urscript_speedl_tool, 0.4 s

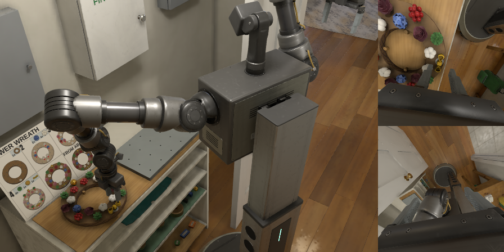R 524 545 1265, -10 99 -4, 61 3 -79, 110. L -324 1082 953, 0 100 -1, 82 0 -57, 40. Base. Camera 2031, -2 62 79, 100 3 0

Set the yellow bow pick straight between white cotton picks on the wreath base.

speedl(in_tool([0.000, 0.000, 0.000, 0.00, 0.00, 0.00]), a=5) # right
rq_move(0) # right
speedl(in_tool([0.075, 0.045, -0.112, 0.02, 0.01, 0.00]), a=5) # left
rq_move(93) # left
set_base([0.000, 0.000, 0.000])
